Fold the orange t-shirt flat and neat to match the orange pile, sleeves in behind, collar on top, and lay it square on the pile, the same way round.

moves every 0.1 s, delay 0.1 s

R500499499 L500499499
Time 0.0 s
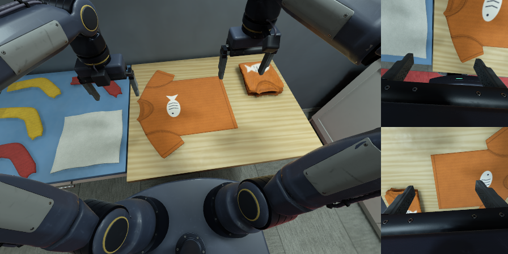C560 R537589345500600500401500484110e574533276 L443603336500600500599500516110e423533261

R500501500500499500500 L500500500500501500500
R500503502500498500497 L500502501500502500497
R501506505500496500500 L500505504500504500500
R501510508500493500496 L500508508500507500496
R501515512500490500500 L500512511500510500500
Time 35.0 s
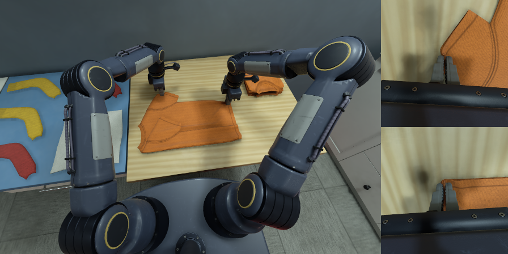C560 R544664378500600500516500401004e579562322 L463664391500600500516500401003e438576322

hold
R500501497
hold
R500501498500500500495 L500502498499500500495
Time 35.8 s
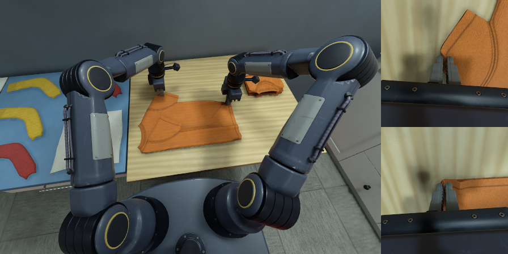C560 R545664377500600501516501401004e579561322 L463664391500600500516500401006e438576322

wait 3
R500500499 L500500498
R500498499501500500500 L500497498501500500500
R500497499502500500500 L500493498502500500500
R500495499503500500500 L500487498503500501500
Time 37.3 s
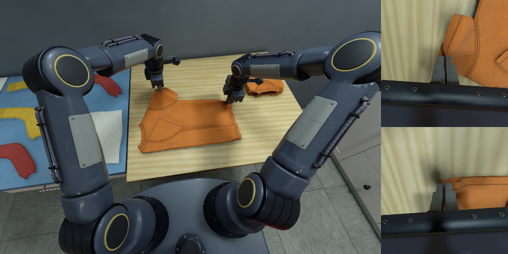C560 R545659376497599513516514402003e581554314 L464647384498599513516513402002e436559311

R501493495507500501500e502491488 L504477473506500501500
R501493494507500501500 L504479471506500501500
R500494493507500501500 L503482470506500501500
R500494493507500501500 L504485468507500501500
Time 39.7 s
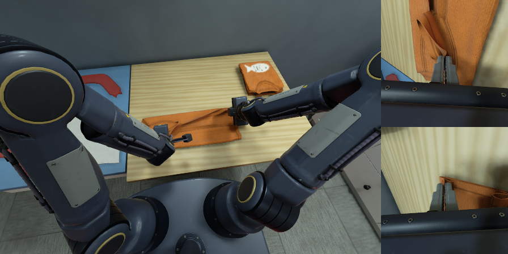C560 R547659365490577563512563424003e586548302 L473657329491580560512560421002e454537284

L500502499
R499500499
hold
hold
hold
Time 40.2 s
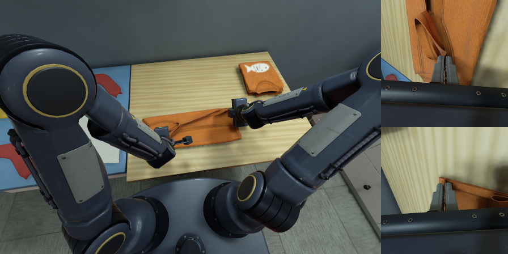C560 R547660365490576564512565425003e588550303 L473658329490579561512562422002e455538286

hold
R500498499499500500510 L499499499500500500510
R500498499499500500505 L499499499499500500506
R499498498499500500510 L499498499499500500511
R499498497 L500498498499500500500
R500497496499500500506 L500498496499500500511e501497494
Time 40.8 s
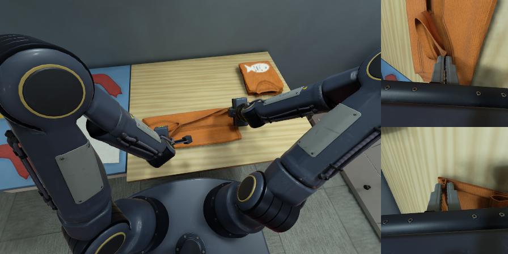C560 R547660365490577563512564424013e587549302 L473658329490579560512561422008e455538286

R500497495498500499500 L500498495498500499500e500496493
R500497494497500499503 L500498494497500499500e498496493
R501498491495500499500 L501498491495500499500e496496492
R502499487494500499503 L502499487494500499505
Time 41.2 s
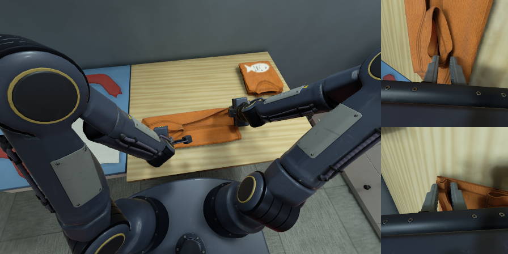C560 R547659363490579561513561422022e585547301 L473658327491581558513558420019e455536283

R502498484493500499500 L502499484493500499500
R502498483492500499500 L502499483493500499503
R502498483491500498500 L501497485493500499500
R502495486492500498505 L500496489492500499503
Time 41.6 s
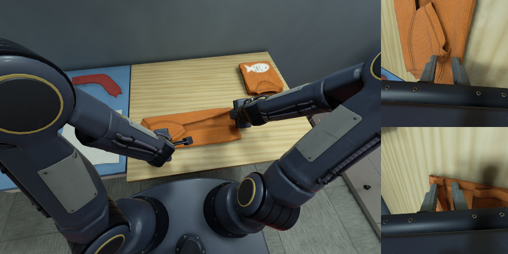C560 R548659358491585553513553416025e580542297 L474657322492586550513551415027e453534279

R502492491493501499500 L499494493493500499500
R502490494495501499500 L499492496494500499500
R502490496496500499500 L498491497496500499500
R503490495495500499503 L498491497496500499500
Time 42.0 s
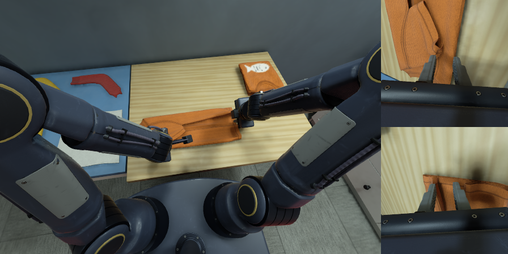C560 R549657354493589545514545412030e573537292 L475656319493590542514543411030e447533275

R505483494493500499500 L496485496494500499500
R506476491491500499500 L495477496493500499504
R505470491490500499500 L494473495492500499500
R504471492491499499500 L494474496493500499505
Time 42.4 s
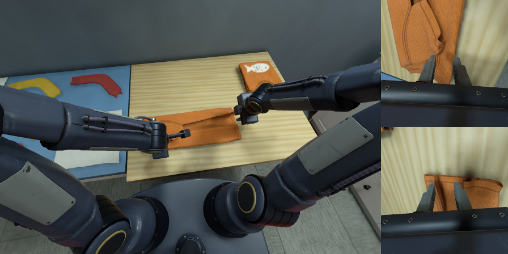C560 R551651352495593538514538409033e576536284 L473650318495593535515536408030e437532270

R504477495493499500500 L495479497494500499500
R503484497496500500503 L497485498496500500500
R502491498498500500500 L498492498
L499497499499500500500
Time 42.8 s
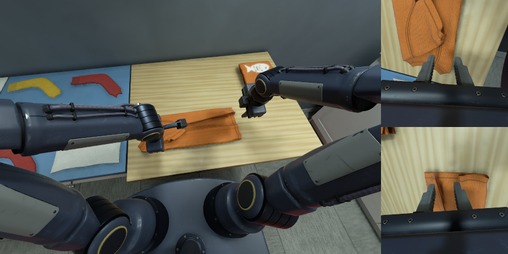C560 R553640350496596527515527405033e577534277 L472640317496596526515527405035e430531263

hold
hold
hold
hold
R500499500500499499500 L502500499500499500500
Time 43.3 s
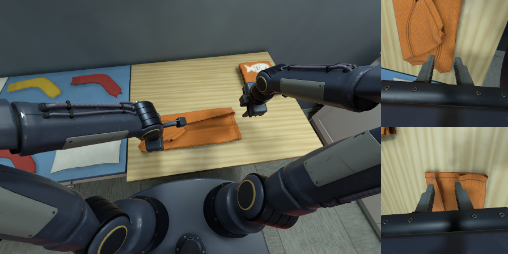C560 R553639350496596526515526405036e577534276 L471640317496597525515526405035e429531263

R499499501499498499500 L504500500500497500500
R499500504499495499500 L508499500500495499500
R499500506498493499500 L512499501500493498503
R498499509498490498500 L517499502500491497500
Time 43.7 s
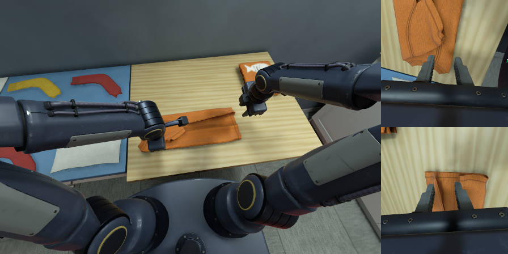C560 R553639351496597525519525405036e577535278 L473640317496597525519525405035e431531264

R498499510498488498503 L520500502500489497500
R497500512497486497500 L523499503500486497500
R497500512497486497504 L525500503500485496500
R497500513497485497500 L527500504500484496500
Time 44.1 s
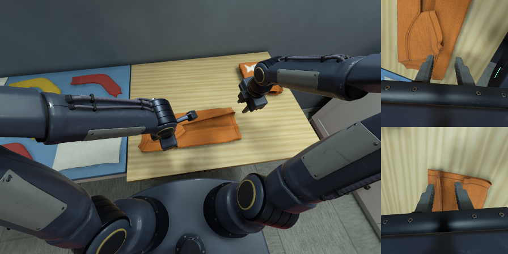C560 R552639355495598520535521409039e578536284 L481640318495597524535524409038e436532269

R497500512496484497500 L529499504500484496503
R497500511496483497500 L529499504500484496500
R496500510496483497503 L529500505499483495500
R497500508497483497500 L529500505499483495500
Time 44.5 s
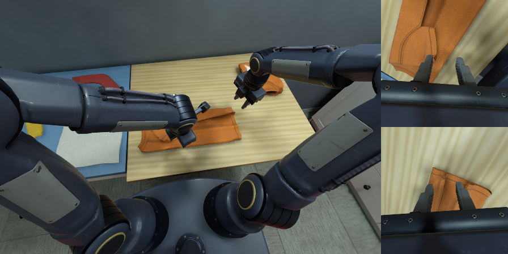C560 R551640360496599514556514418040e578539291 L493640320495597523556522420041e445532274

R497501507497483496500 L529499505500483495503
R498501504496483496500 L529499504500483496500
R497500503496483497500 L529499505500483496500
R497501501497483498500 L528500506499484496500
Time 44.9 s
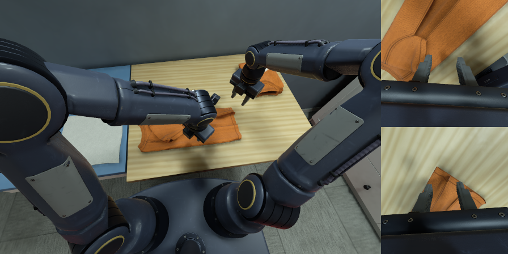C560 R550640364498600508575507434043e578542297 L505640323496598521575517436044e455534278

R497502499498483499500 L529501506499483496500
R496503498498482499500 L529503506499483496500
R497505498498482499500 L529505506499483497500
R495506499498482499500 L529507507498483497500
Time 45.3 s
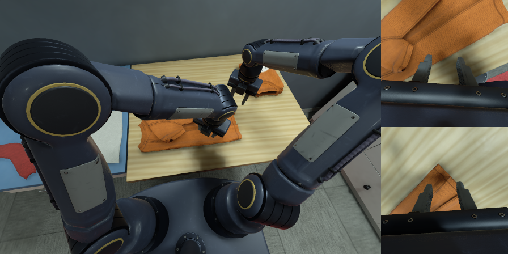C560 R549641364499600503589503454043e579544300 L517640326496598519589512456044e465537282

R494507499498482500500 L529509508498483497500
R494508498498483500500 L529510508499483496500
R494509498498483500500 L528510507499483496500
R493509498498483499500 L528511508499483496500
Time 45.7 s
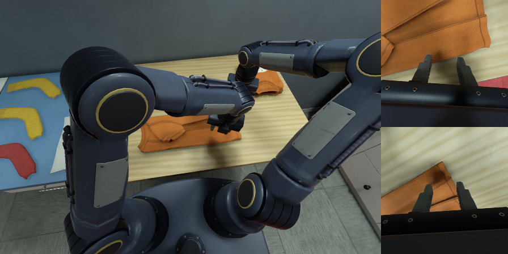C560 R547645364499600500597501478043e579546304 L529644329496599515597507479044e476543286

R493509498498484499500 L526511509499484497500
R493509498498485500500 L524510508499486497500
R494508498499487500500 L521509506499488497500
R495507499499489500500 L517508505499490498500
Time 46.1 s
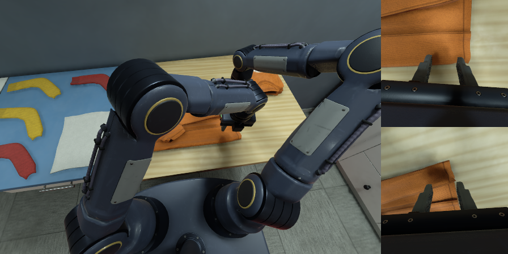C560 R544649363500600497600500501043e579549308 L540649333497599512600503502044e486550289

R495505499499491500500 L514507504499491498500
R497503499499494500500 L510504503500494498500
R498502498500496500500 L506502502500496499500
hold
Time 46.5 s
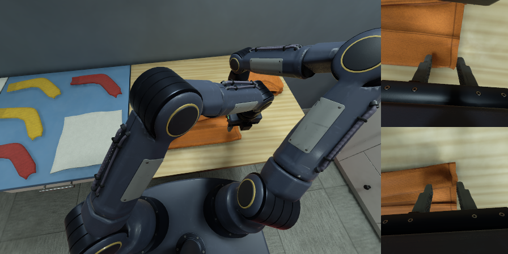C560 R543651363500600495599500514043e579551311 L546652335498599511599500514044e491555291

hold
hold
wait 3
L499499498
hold
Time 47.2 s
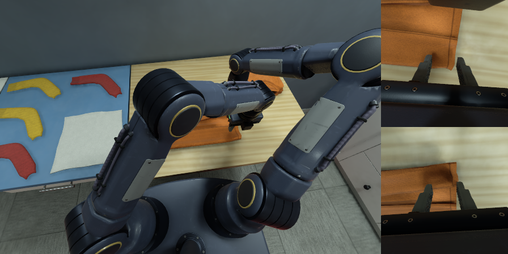C560 R543652363500600495599500516043e579551311 L547652336498599510599500516044e492555291

hold
hold
R499501500 L499501499
R498503502 L499504499
R498507503 L499507500
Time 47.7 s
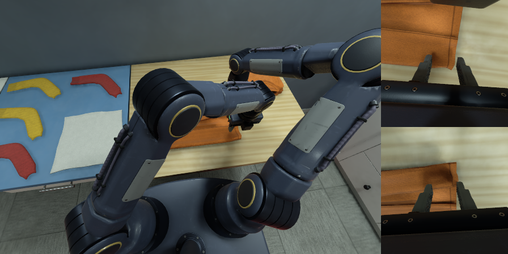C560 R543652363500600495599500516043e579551311 L547652335498599510599500516044e491555291

R498509503 L498509500
R498510501 L498510500
R498510500 L498511499
R498511499 L499511499
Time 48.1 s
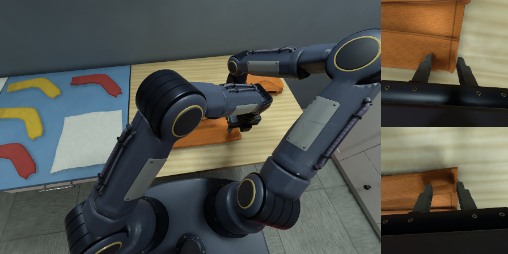C560 R542655364500600495599500516043e579553314 L547655336498599510599500516044e492557292

R499511499 L499511499
R499511497 L499511499
R500511496 L498510500
R500508497 L498508499
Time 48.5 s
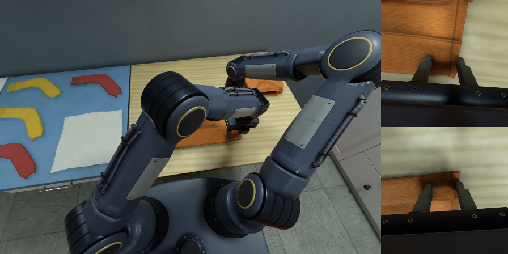C560 R542661364500600495599500516043e579555316 L547661336498599510599500516044e494559293

R500505497 L499505499
R499502498 L499502499
R500501498
hold
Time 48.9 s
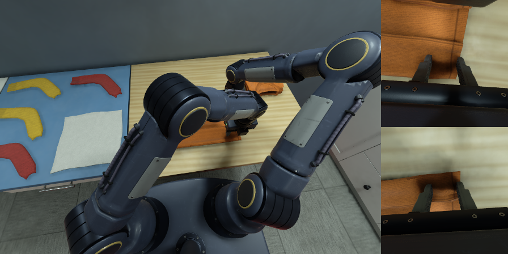C560 R542663364500600495599500516043e579556317 L546663336498599511599500516044e494560293

R500501498500500500497 L499501499500500500497
hold
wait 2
L499501499500500500497
hold
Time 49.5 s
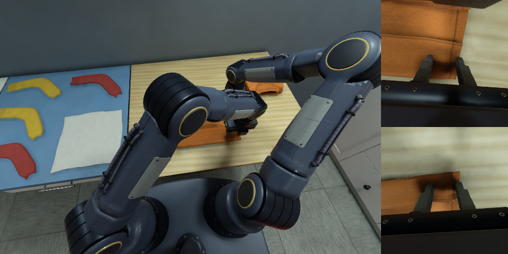C560 R542663364500600496599500516040e579556317 L547663336498599511599500516042e494560294

R499501499499500500497 L498501499500500500497
R498501498
R497501498500500500497 L497501498500500500497
R497501498 L496501498
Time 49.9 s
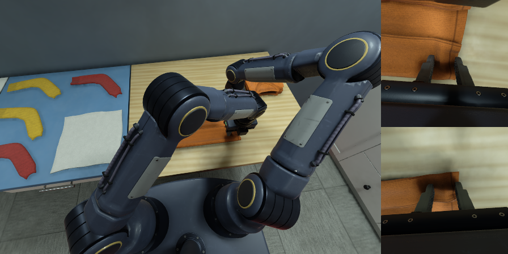C560 R542663364500600495599500516037e579556317 L546663336499599511599500516036e494560294

R497501498500500500497 L496501498500500501497
R496501498 L496501499
R496501498500500500497 L496501499500500500497
R495501498 L495501499
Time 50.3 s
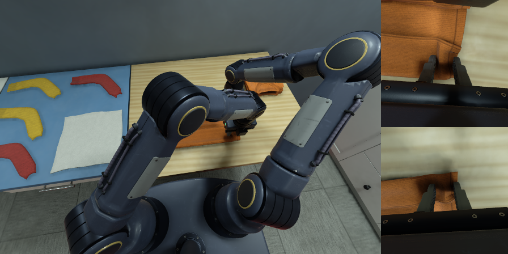C560 R541663363501600495599500516031e578556317 L546663336498599511599500516031e494559293

R496501498500500500497 L495501498500500500497
R496501498 L496501498
R496501498500500500497 L496501499500500501497
R496501498 L496501499
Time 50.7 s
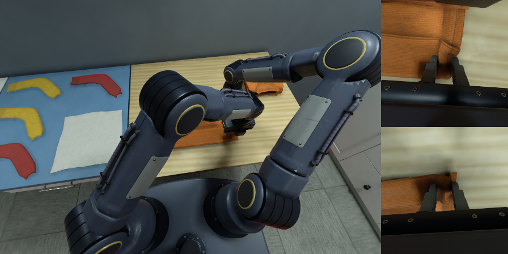C560 R540663363501600496599500516026e578556317 L544663335499599511599499516025e493558293

R496501498500500500497 L496501499500500500497
R496501498 L495501499
R496501498499500500497 L495501499500500500497
R496501498 L495501498
